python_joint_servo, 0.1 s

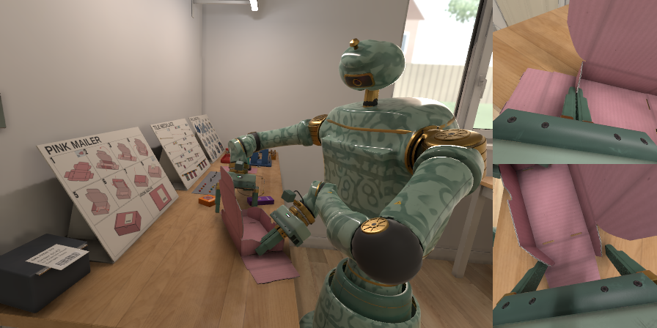R joints 80 51 -73 121 101 -83 3, 477 -126 29, 14 40 -90, 99 -6 13, 110. L joints 84 27 -103 135 60 -133 155, 468 85 17, 79 2 -61, 3 -100 1, 1. Torso joints 203. Base. Camera 684 625 377, -29 -93 -24, -96 29 5
right.servo_j([1.398, 0.884, -1.281, 2.119, 1.757, -1.451, 0.058])
right.gripper.move(0.110)
left.servo_j([1.461, 0.477, -1.804, 2.351, 1.041, -2.322, 2.709])
left.gripper.move(0.001)
torso.move(0.203)
base.move(0.000, 0.000, 0.000)

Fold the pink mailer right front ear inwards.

right.servo_j([1.400, 0.871, -1.278, 2.092, 1.791, -1.454, -0.009])
left.servo_j([1.455, 0.475, -1.818, 2.332, 1.020, -2.303, 2.707])
left.gripper.move(0.000)
